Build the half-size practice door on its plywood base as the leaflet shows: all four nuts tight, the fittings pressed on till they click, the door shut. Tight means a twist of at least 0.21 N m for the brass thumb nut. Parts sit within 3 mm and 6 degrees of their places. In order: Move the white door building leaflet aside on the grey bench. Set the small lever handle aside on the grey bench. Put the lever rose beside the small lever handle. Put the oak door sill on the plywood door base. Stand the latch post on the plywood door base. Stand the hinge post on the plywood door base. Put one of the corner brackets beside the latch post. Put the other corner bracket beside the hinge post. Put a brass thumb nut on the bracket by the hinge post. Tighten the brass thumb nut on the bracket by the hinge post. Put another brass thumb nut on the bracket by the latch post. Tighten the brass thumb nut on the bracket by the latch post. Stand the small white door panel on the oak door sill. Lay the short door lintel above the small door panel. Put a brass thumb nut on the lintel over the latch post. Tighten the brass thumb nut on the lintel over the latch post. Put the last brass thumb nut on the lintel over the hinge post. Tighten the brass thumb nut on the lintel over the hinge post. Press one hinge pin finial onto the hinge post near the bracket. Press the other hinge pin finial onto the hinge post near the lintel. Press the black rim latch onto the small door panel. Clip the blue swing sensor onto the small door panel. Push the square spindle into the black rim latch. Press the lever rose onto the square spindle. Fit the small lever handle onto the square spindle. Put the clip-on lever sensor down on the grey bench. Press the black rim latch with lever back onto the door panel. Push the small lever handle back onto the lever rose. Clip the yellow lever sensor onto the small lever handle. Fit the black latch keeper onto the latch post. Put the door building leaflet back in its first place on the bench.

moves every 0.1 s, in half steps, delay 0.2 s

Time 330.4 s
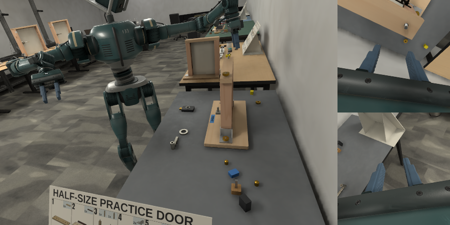C529 R375566428530557424407500463038e295545508 L583563523514599490504510599053e547537591

L578514537484436501500
L568526532482436501500
L560536526482438501500
L551546522480438502500
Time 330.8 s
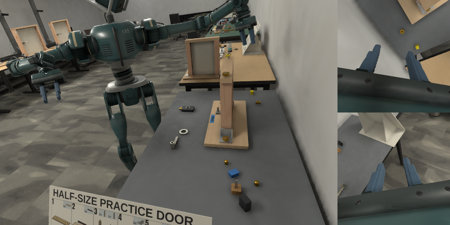C529 R375566428530557424407500463038e295545508 L602564532519597487457521588053e546537593

L541554519480438502500
L532566515478438504500
L524576511476438505500
L516586506476438505500
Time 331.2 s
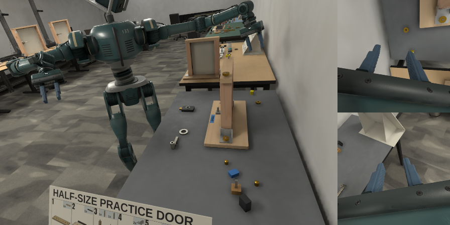C529 R375566428530557424407500463038e295545508 L613574537525595483422531555053e546538596

L509594502475438507500
L504600499475440507500
L502602499473440508500
L500604500473440508500
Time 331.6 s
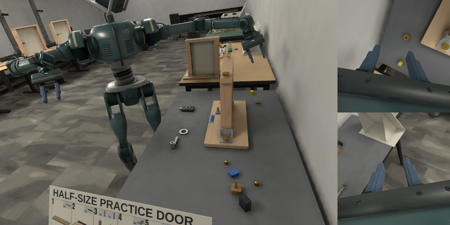C529 R375566428530557424407500463038e295545508 L617592538530593479406533508053e545538600

L500604500471440509500
L499604498471440509500
L502602499472442511500
L499596498472446511500e506526465
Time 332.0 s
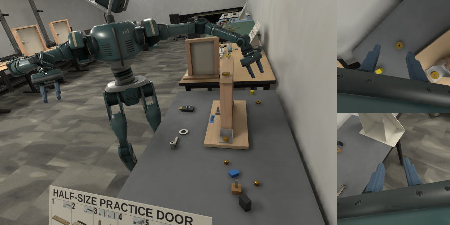C529 R375566428530557424407500463038e295545508 L617615538535590475411524460053e545541599

L500586500474452510500e500526466
L501562498479462506500
L499546502487474504500
L500522500494488502500
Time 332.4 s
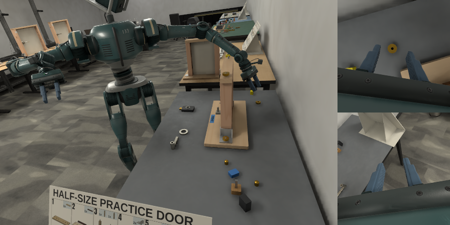C529 R375566428530557424407500463038e295545508 L618635537540587472433506426053e546547592

hold
L500500500500500500500
hold
hold
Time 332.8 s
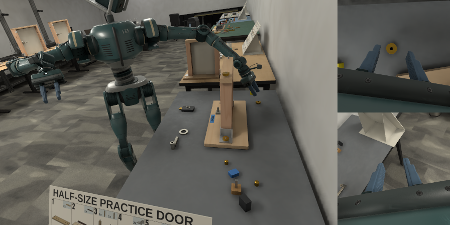C529 R375566428530557424407500463038e295545508 L618641538541586471443500418053e546550589

L502512499
L506526498
L509540495501500502500
L511544497
L511546497
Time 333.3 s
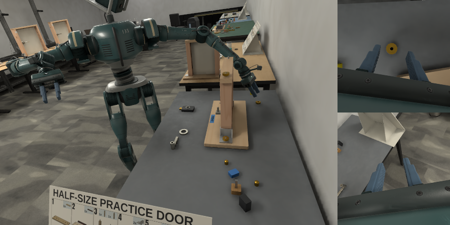C529 R375566428530557424407500463038e295545508 L618644538541587471443500418053e546552588

L510542497
L507534496
L505526496
L504516499
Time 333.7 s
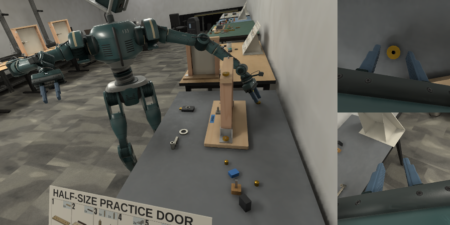C529 R375566428530557424407500463038e295545508 L620653536540587471443500418053e543563580

L502506499
L500500500
hold
hold
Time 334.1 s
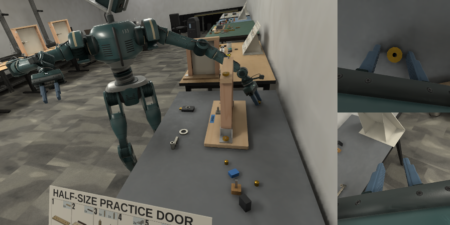C529 R375566428530557424407500463038e295545508 L621657536540587471443500418053e541569576

L500500500500500500460
L500500500500500500460
L500500500500500500460
L500500500500500500460
